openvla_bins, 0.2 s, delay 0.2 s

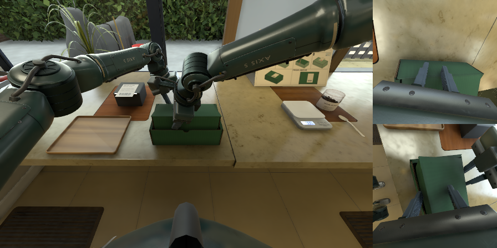R -35 -24 486, -27 38 88, -1 -92 39, 59. L -47 -84 613, 34 71 62, 94 -24 -24, 31. Base. Head 0 42. Camera 1336, 0 -74 -67

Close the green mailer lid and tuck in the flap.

128 136 128 115 128 128 166 128 128 128 128 128 128 71 128 128 128 128 128
